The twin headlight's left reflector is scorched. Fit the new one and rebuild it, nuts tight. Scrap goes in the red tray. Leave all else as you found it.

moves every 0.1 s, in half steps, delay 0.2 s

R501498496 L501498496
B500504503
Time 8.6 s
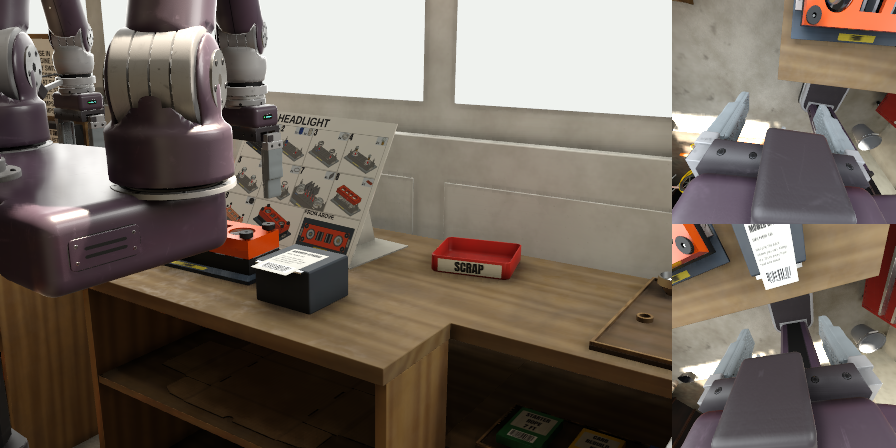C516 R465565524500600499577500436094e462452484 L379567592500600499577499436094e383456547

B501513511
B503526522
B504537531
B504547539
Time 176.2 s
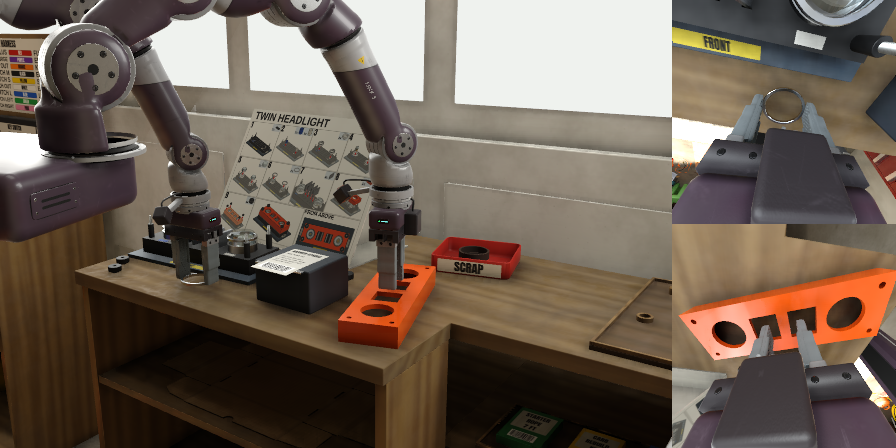C516 R521608534500600500468500405036e485493515 L434612563501600500585499447058e400495549

R496510499 L435448555
L435454565
R498498500 L444458573
L453462579
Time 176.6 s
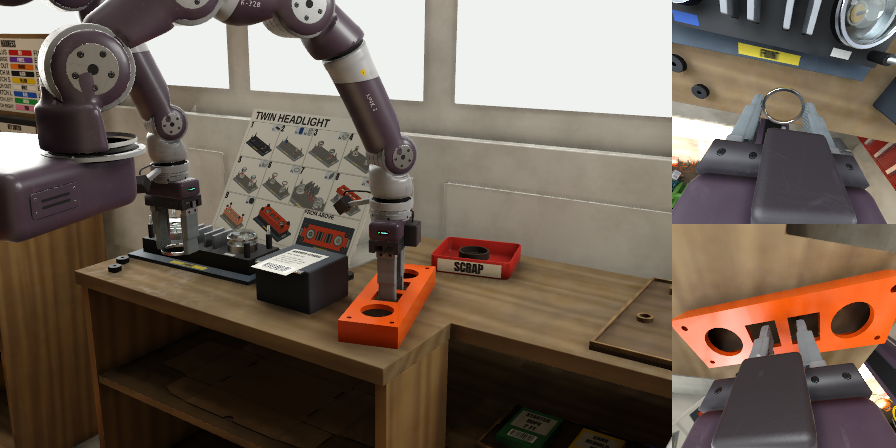C516 R520611534500600500468500405036e486496516 L422601575501600499584499446058e391483556

L463466589
L476470595
L491478596
L503486594
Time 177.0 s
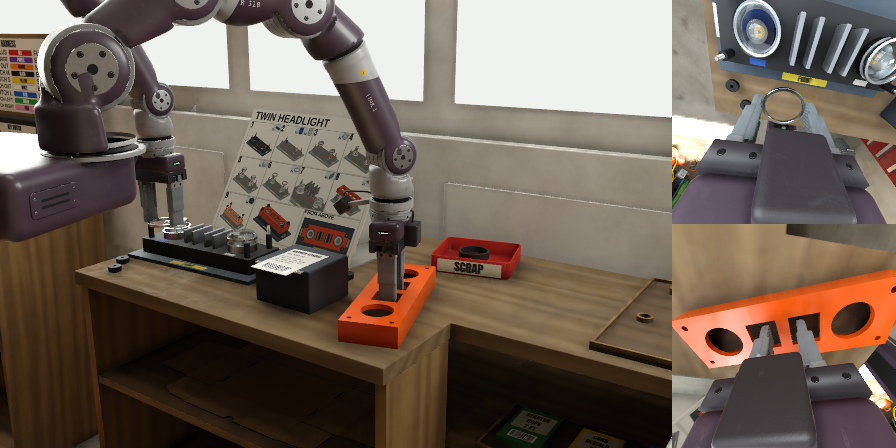C516 R520611534500600500468500405036e486496516 L415594593501600499584499447058e383480565

L506500576
L505514552
L503522529502500500500
L500522510
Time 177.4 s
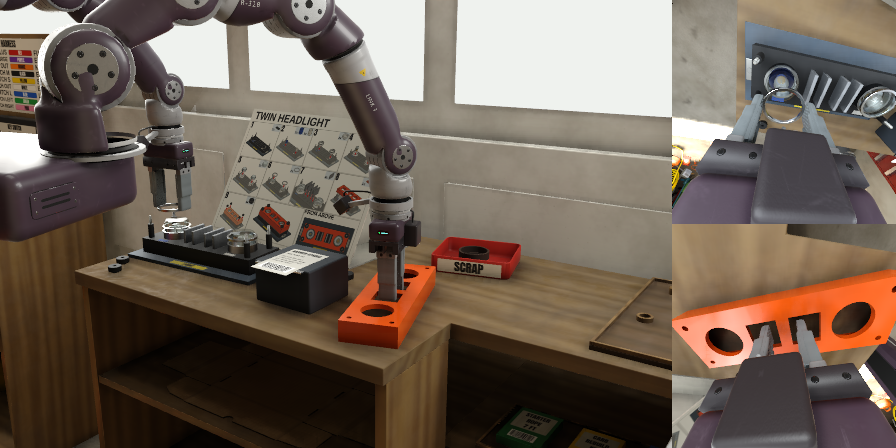C516 R521611534500600500468500405036e486496516 L416594610500600499585499447058e382487573

L498516502
hold
hold
hold
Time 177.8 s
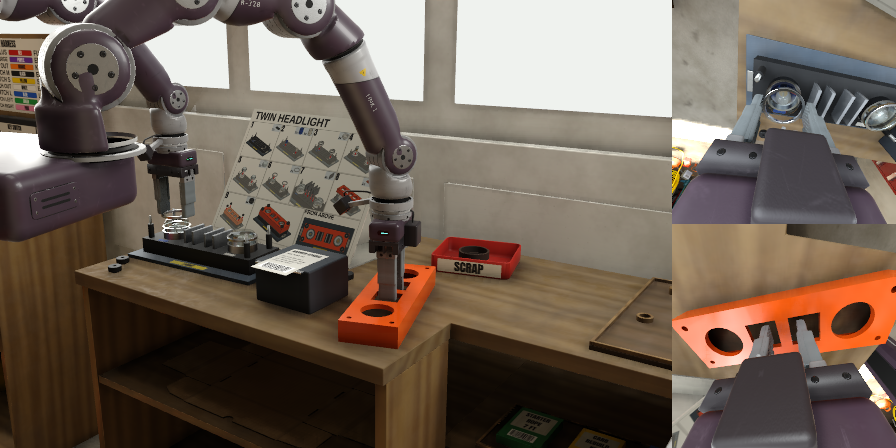C516 R520611534500600500468500405036e486496516 L416598611500600499585500447058e383491574

L496502497
L496506497
L496508497
L496508497
L496508497
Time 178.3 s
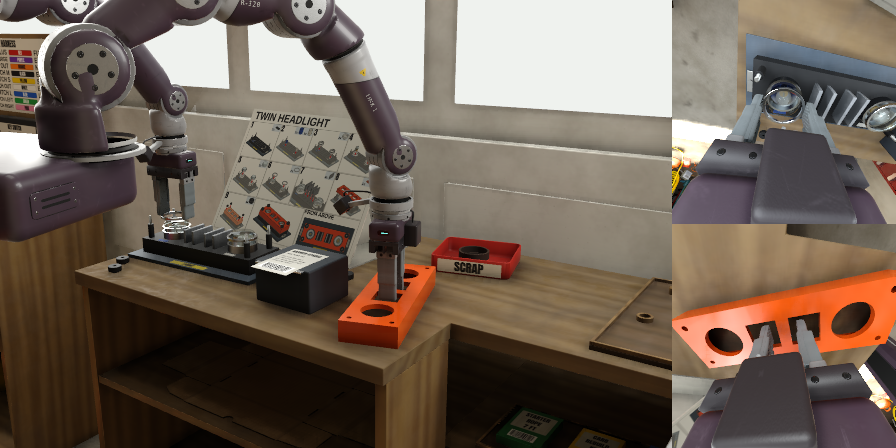C516 R520611534500600500468500405036e486496516 L416599611500600499585500447058e383492575

L498508498
L498508500
L496508499
L496510499
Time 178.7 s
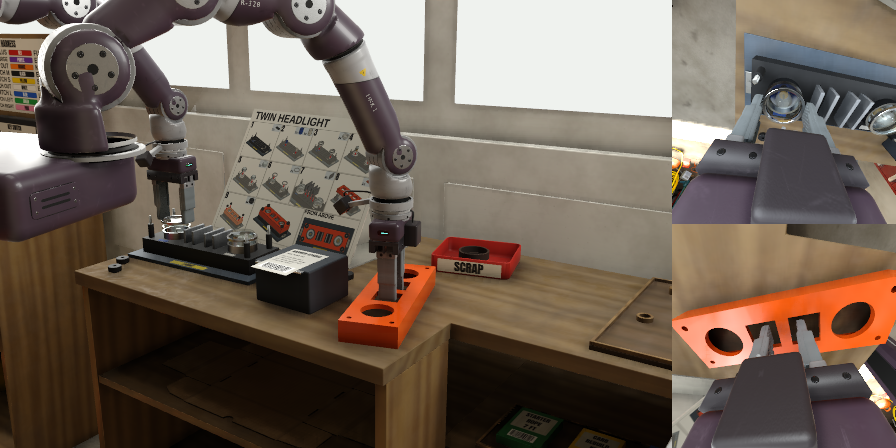C516 R520611534500600500468500405036e486496516 L416601611500600499585500447058e383493575

L498508500
L498506498
hold
hold
